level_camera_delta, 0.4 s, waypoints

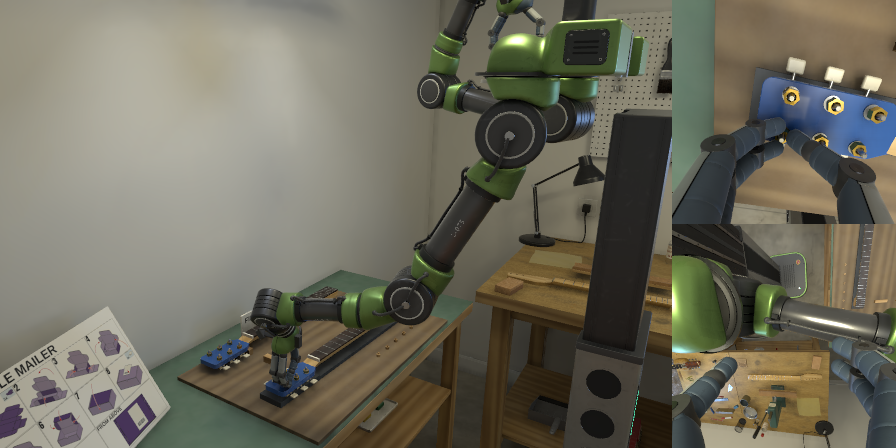R 470 -75 1444, 12 98 -13, -83 17 54, 90, tips 0 -54 146, 12 53 147, -12 53 147. L -121 745 1190, -1 100 0, 48 1 88, 1, tips 0 11 145, 12 -7 146, -12 -7 146. Base. Camera 1672, 0 27 96, 100 -1 0

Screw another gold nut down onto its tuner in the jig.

R500500500500500500501t500500500i500500500m500500500 L501500498499633498499t500494498i500505498m500502499 B500500500
